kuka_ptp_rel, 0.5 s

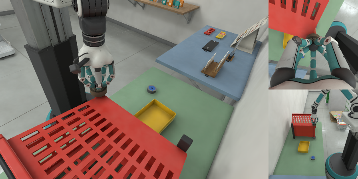R joints 33 39 109 0 32 -167, 484 -272 309, 0 0 -100, -70 71 0, 23, tips 0 -20 145, 19 -7 146, 12 15 146, -12 16 145, -18 -6 146. Torso joints 889. Base. Camera 758 -585 658, -29 68 -67, 88 47 9

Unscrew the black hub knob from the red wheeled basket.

PTP_REL {A1 -0.05, A2 0.07, A3 -0.19, A4 -0.13, A5 0.22, A6 12.05}
GRIP(28.5)
SET_thumb({thumb_x 0.0, thumb_y -6.1, thumb_z 0.8})
SET_index({index_x 7.0, index_y -1.4, index_z 1.1})
SET_middle({middle_x 4.4, middle_y 6.2, middle_z 1.2})
SET_ring({ring_x -4.2, ring_y 6.0, ring_z 1.1})
SET_little({little_x -7.4, little_y -2.6, little_z 1.2})
